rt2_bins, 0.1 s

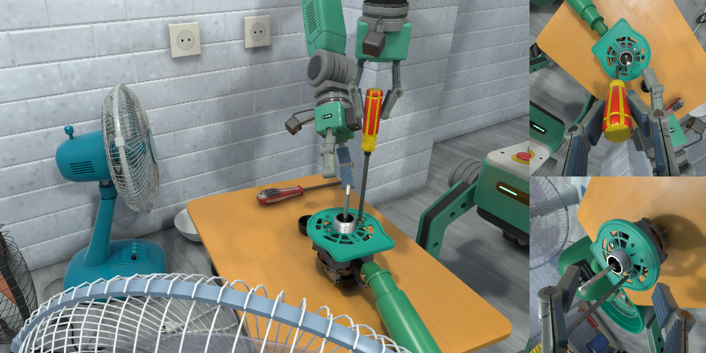R 495 -142 410, 30 64 -71, -73 -33 -60, 81. L 482 -89 554, 1 -1 -100, 82 -58 1, 24. Base. Camera 936 429 788, -40 -79 -46, -89 46 0

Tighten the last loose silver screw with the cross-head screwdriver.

0 128 128 128 128 128 128 78 129 128 128 129 130 82 255 128 128 128
